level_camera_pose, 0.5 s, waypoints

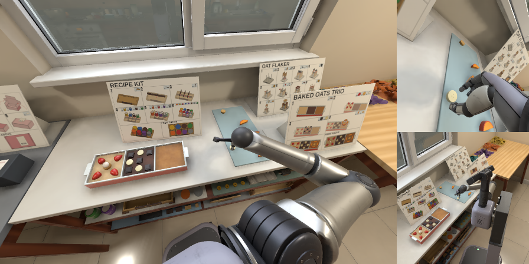R 166 518 366, -1 100 0, 37 0 93, 18, tips 12 18 105, 12 60 106, 6 37 62, -8 34 56. Base. Head -26 49. Camera 567, 0 76 65, 100 0 0
R541630342499600500537500593018t500500500i500500500m500500500r500500500 B500500500 E500500

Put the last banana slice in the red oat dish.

R543637343500600500537500593024t500496500i500504500
